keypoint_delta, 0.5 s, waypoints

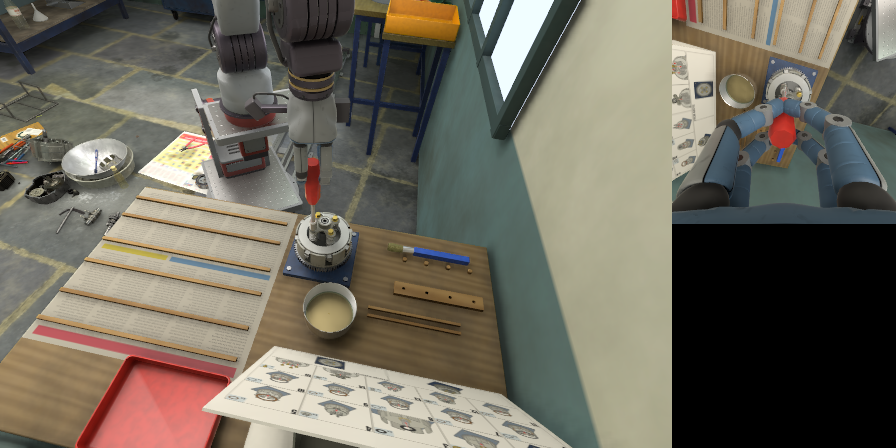R -20 368 410, 1 100 0, -10 0 99, 0, tips 19 -6 144, 18 6 144, -18 5 144, -18 -7 145. Camera 626, 4 77 64, 100 -5 0

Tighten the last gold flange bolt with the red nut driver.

R501500500480500507515500493t499504498i500494498m500493497r500507497
